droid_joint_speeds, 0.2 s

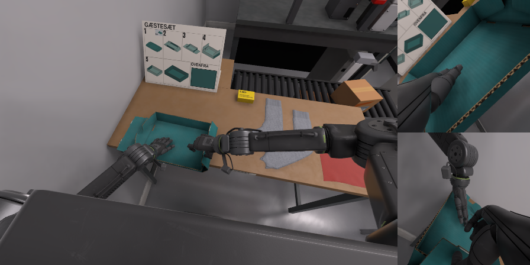R joints 69 31 -112 111 35 -23 32, 372 46 895, 5 19 -98, 23 95 19, 23, tips 14 12 91, 14 60 92, 5 37 62, -8 34 56, -18 33 50. L joints -12 35 -23 115 11 -58 28, 374 207 799, -8 1 -100, -98 15 8, 25, tips 47 -87 62, 22 -120 81, 3 -129 86, -15 -122 82, -34 -103 71. Torso joints 819. Base. Head 8 59. Camera 118 9 1474, 51 8 -86, 14 -99 0

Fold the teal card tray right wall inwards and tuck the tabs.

[0.27, 0.12, -0.22, -0.15, 0.21, 0.73, -0.17, 0.76, 0.000, 0.011, 0.000, 0.000, 0.000, 0.000, 0.000, 0.000, 0.000, 0.000, 0.000, 0.000, 0.000, 0.000, 0.000, 0.01, 0.00, 0.00, -0.01, 0.00, 0.00, 0.00, 0.88, 0.000, 0.000, 0.000, 0.000, 0.000, 0.000, -0.003, 0.003, 0.006, 0.000, 0.000, 0.000, 0.000, 0.000, 0.000, 0.000, 0.000, 0.000, 0.00, 0.00, 0.00]
